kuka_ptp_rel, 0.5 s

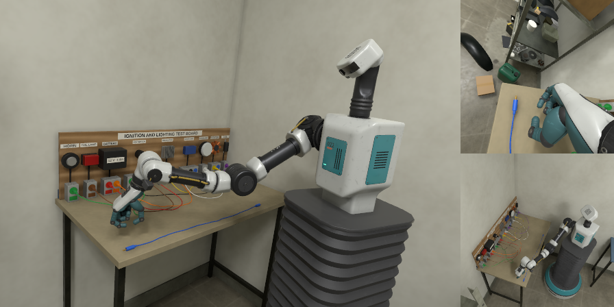R joints 53 2 51 -4 -80 5, 649 -268 64, -27 -2 -96, 96 -13 -26, 10, tips 17 30 107, 18 64 108, 6 44 74, -10 40 66, -21 39 59. Torso joints 339. Base. Camera 797 658 555, -45 -86 -22, -89 44 12

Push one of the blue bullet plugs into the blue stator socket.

PTP_REL {A1 -5.38, A2 -0.75, A3 7.07, A4 -2.76, A5 1.88, A6 19.99}
GRIP(9.3)
